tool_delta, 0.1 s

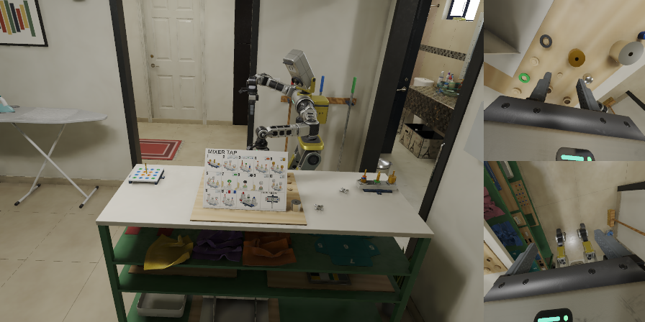R 92 666 2183, 0 100 0, 2 0 100, 110. L 129 818 1594, 1 100 0, -39 0 92, 49. Base. Camera 927, 1 44 90, 100 -3 0

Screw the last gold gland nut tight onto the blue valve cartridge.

R498500499500500500500 L498499499500501500500 B520499479
